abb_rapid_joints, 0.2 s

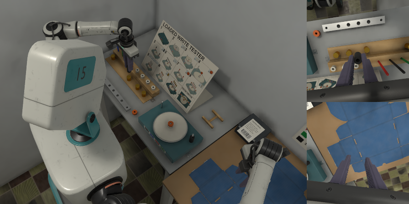R joints 123 53 -118 87 -71 90 -125, 497 -349 1040, 1 1 -100, -43 -90 -1, 40. L joints 106 72 -101 103 -85 93 36, 431 394 979, 1 1 -100, -8 100 1, 21. Torso joints 368. Base. Camera 41 -422 1997, 31 46 -83, 85 -53 2
T_ROB_R: MoveAbsJ [122.6,53.2,-118.1,86.7,-70.9,89.6,-125.5], vmax, fine, tool0;
T_ROB_R: g_MoveTo 39.7;
T_ROB_L: MoveAbsJ [105.7,71.7,-100.7,103.0,-84.8,92.9,35.6], vmax, fine, tool0;
T_ROB_L: g_MoveTo 20.5;
Set_torso [368.0];
Set_base [0.0,0.0,0.0];

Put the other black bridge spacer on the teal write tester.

T_ROB_R: MoveAbsJ [122.5,53.2,-118.2,86.6,-70.9,89.6,-125.5], vmax, fine, tool0;
T_ROB_L: MoveAbsJ [105.6,65.4,-98.6,104.2,-82.6,93.6,43.1], vmax, fine, tool0;
T_ROB_L: g_MoveTo 15.2;
